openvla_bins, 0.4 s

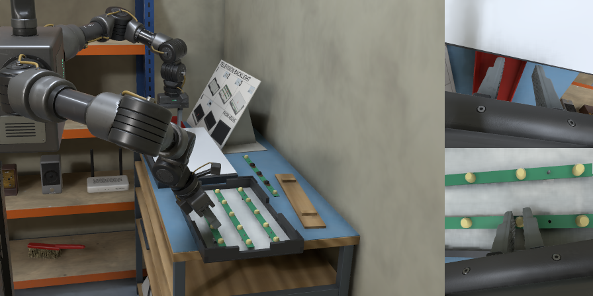R -21 190 1462, 49 72 50, 42 31 -85, 13. L -189 -88 2159, -5 92 39, -96 7 -29, 40. Camera 1519, 3 -94 -33

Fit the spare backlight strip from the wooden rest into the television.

128 132 129 128 128 128 0 128 128 128 128 128 128 92
